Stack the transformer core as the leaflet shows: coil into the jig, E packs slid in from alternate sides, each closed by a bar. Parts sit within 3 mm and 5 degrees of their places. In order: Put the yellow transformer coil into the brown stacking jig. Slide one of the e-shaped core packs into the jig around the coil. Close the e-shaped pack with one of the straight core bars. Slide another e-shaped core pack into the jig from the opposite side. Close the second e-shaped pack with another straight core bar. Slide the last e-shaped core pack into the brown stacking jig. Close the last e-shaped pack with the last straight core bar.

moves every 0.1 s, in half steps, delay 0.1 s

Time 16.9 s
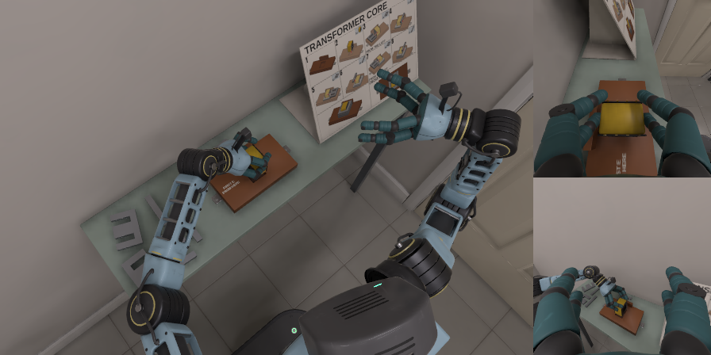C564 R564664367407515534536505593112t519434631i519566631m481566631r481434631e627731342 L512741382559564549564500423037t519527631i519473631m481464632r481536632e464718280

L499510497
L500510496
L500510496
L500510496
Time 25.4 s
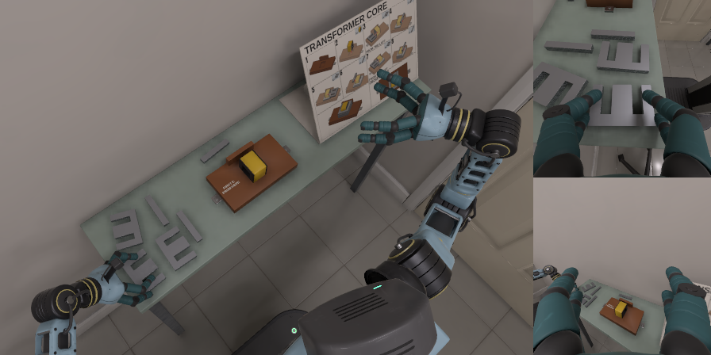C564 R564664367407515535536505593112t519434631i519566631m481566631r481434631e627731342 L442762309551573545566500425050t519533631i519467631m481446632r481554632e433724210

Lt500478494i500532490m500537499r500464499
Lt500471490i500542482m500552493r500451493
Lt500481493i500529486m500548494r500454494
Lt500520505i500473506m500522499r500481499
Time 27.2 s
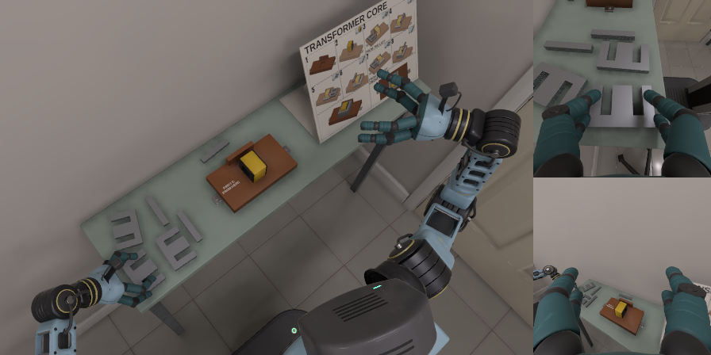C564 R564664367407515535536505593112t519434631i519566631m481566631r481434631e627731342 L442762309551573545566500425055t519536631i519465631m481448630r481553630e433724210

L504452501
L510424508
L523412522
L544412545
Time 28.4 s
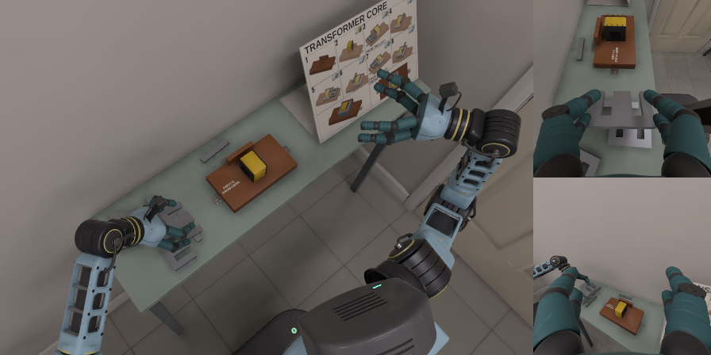C564 R564664367407515535536505593112t519434631i519566631m481566631r481434631e627731342 L467739337552574544565500424055t519536631i519465631m481448630r481552630e434722241

L589476595
L589478595
L587486590
L578500580502500501500
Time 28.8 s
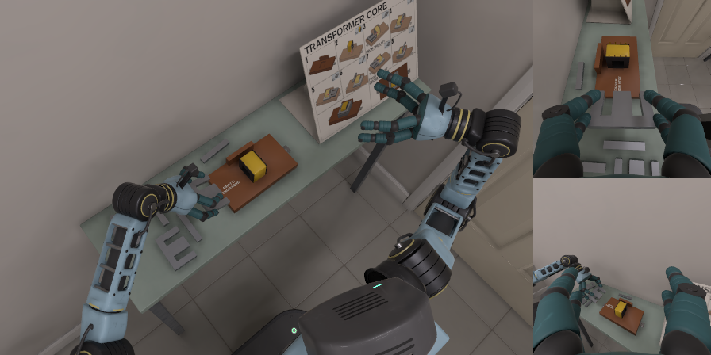C564 R564664367407515535536505593112t519434631i519566631m481566631r481434631e627731342 L483735355553573543564500423055t519536631i519465631m481448630r481552630e441719259

L560518565
L538534541
L520540521503500499500
L507534505
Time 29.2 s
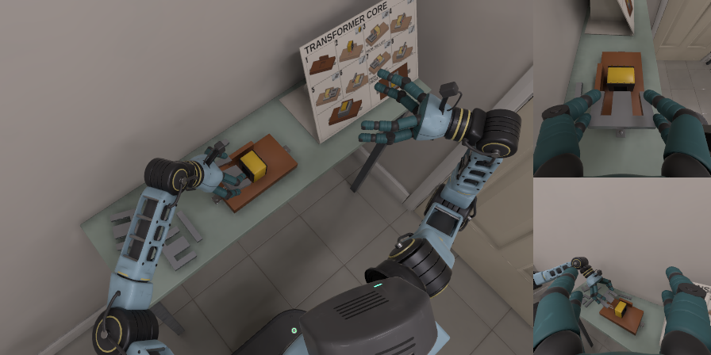C564 R565664367407515535536505593112t519434631i519566631m481566631r481434631e627731342 L495738367552574543563500423055t519536631i519465631m481448630r481552630e451717271

L500522500
hold
hold
hold
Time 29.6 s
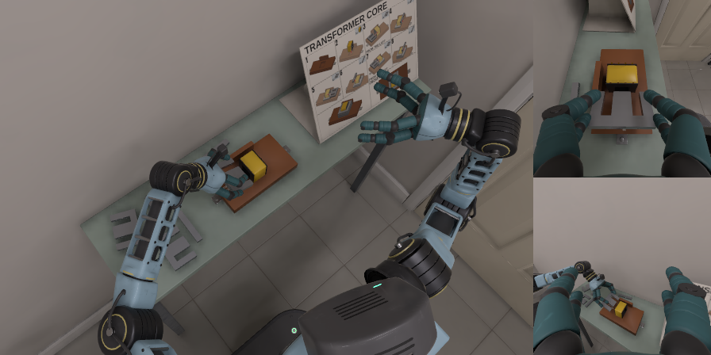C564 R564664367407515535536505593112t519434631i519566631m481566631r481434631e627731342 L496742368553573543563500423055t519536631i519465631m481448630r481552630e452719271

hold
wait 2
Lt500507500i500493500
Lt500519500i500486500
Lt500519500i500486500
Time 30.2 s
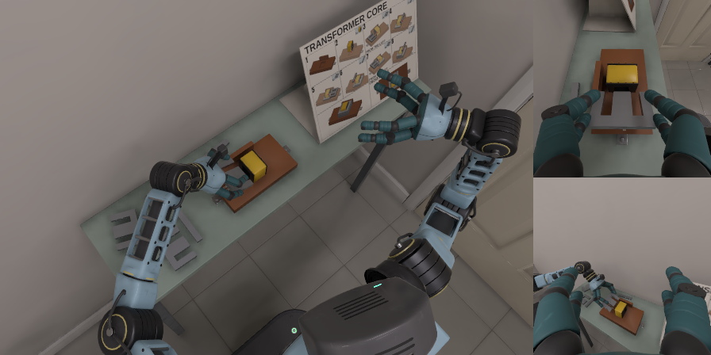C564 R564664367407515534536505593112t519434631i519566631m481566631r481434631e627731342 L496743368553573543563500423061t519539631i519462631m481448630r481552630e452719271

Lt500523497i500483498
Lt500526492i500483497
Lt500523492i500483496
Lt500518492i500484495
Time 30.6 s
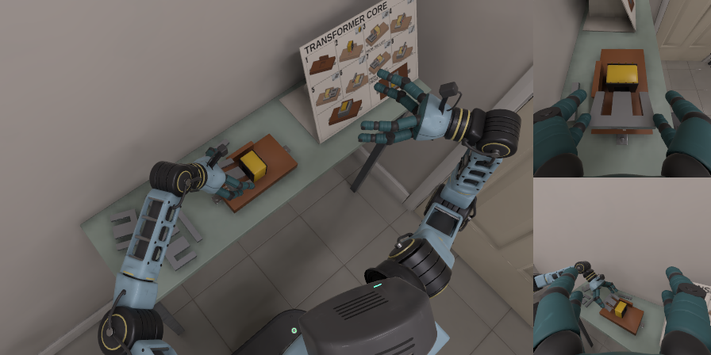C564 R564664367407515534536505593112t519434631i519566631m481566631r481434631e627731342 L496743368553573543563500423102t519564629i519446630m481448630r481552630e452719271

Lt500513494i500487496
Lt500511494i500490497
Lt500510494i500493498
hold
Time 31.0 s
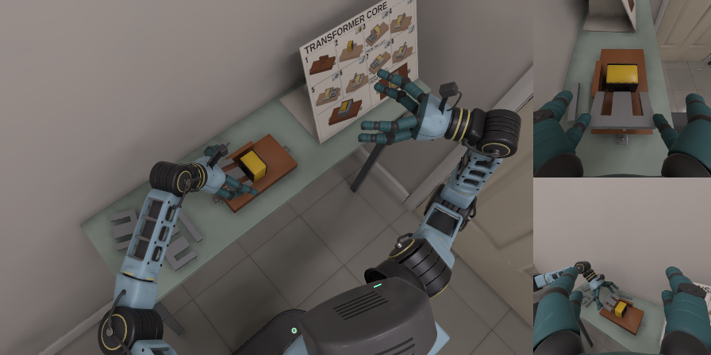C564 R564664367407515534536505593112t519434631i519566631m481566631r481434631e627731342 L496743368553573543563500423112t519587619i519428626m481448630r481552630e452719271

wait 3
L500496496
L498494495
hold
hold
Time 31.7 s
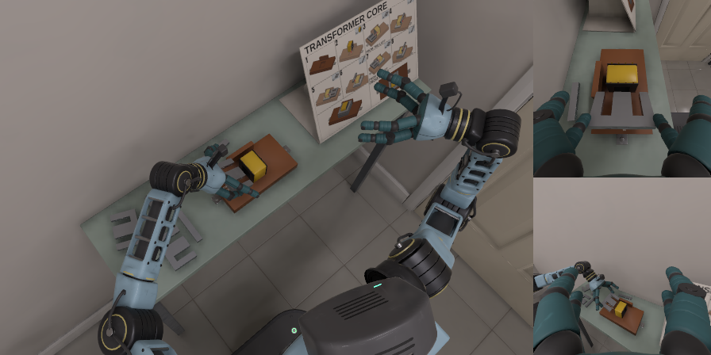C564 R564664367407515534536505593112t519434631i519566631m481566631r481434631e627731342 L496743368553573543563500423112t519591616i519426625m481448630r481552630e452719271

hold
Li500502503
Li500495499
Li500493497
Lt500501499i500490494
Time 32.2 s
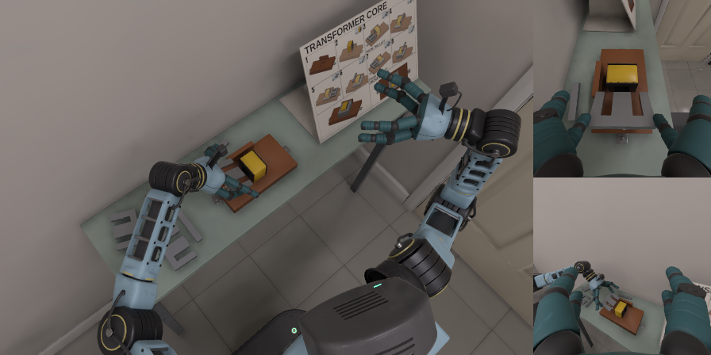C564 R564664367407515534536505593112t519434631i519566631m481566631r481434631e627731342 L496742368553573543563500423112t519591616i519424625m481448630r481552630e452719271

Li500490494
hold
Li500494497
Li500494496
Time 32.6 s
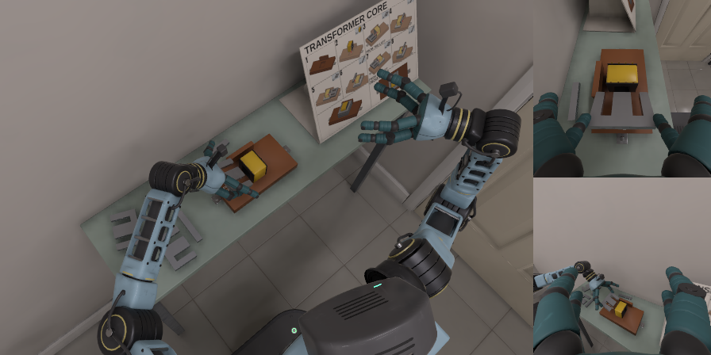C564 R564664367407515534536505593112t519434631i519566631m481566631r481434631e627731342 L496742368553573543563500423112t519592615i519414620m481448630r481552630e452719271

hold
hold
L504510500
L507524503
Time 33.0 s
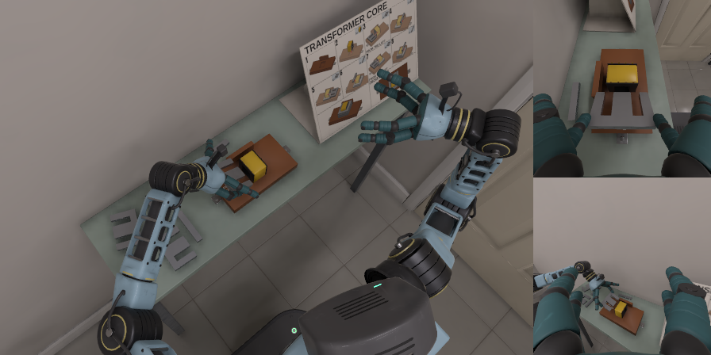C564 R564664367407515535536505593112t519434631i519566631m481566631r481434631e627731342 L496742368553573543563500423112t519592615i519409616m481448630r481552630e452719271

L510534506
L510536506
L506534500
L500532496
